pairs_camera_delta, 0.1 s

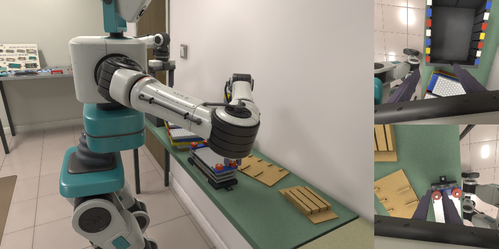R 151 122 823, -2 93 37, -98 4 -17, 30. L -125 -159 1260, -3 93 37, 77 -22 60, 91. Base. Camera 500, 2 -93 -37

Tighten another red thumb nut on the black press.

R: position x=+0 y=+0 z=+0 rotation rx=+0.6 ry=-21.3 rz=-8.5 | L: rotation rx=-0.1 ry=+0.0 rz=+0.0 | base forward=+0 left=+0 turn_left=+0.0
